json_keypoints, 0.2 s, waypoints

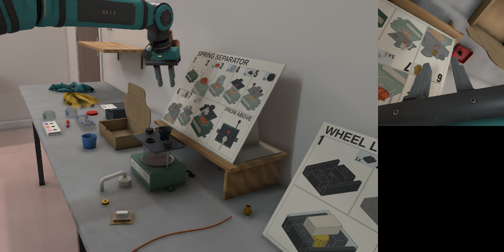R 811 296 266, 26 15 -95, -72 68 -8, 34. Camera 371 -646 463, 47 82 -32, 88 -48 5
{"arm": {"points": [780.0, 277.8, 380.9, 830.1, 277.8, 268.6, 791.2, 314.7, 264.1]}}

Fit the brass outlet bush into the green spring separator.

{"arm": {"points": [750.7, 212.5, 365.4, 810.7, 211.2, 258.1, 777.7, 253.3, 252.6]}}
